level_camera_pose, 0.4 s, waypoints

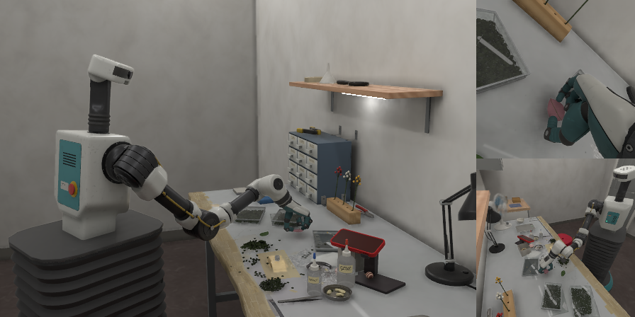R 209 638 1689, 0 100 0, 97 0 24, 18, tips 17 23 107, 17 68 108, 6 44 66, -10 41 59, -22 41 54. Camera 656, -1 20 98, 100 3 0
R552660672500600500597500524018t500500500i500500500m500500500r500500500l500500500

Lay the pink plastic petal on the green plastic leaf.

R541659674500600500591500542003t500502499i501495498l501500500
